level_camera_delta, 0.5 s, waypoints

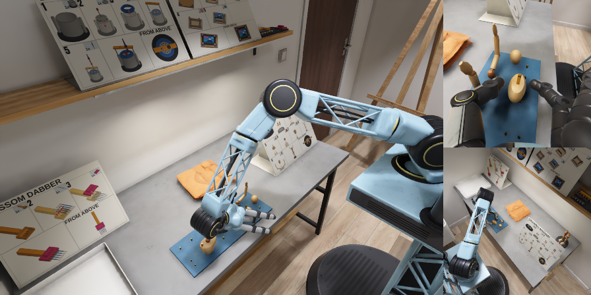R 49 835 731, 50 57 65, 81 -4 -59, 51, tips 0 -38 176, 30 125 157, 0 36 178, -30 125 157. Base. Camera 880, -3 57 82, 100 6 0

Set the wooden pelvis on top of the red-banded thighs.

R500511500499501501501t500500500i500500500m500500500r500500500 B500500500
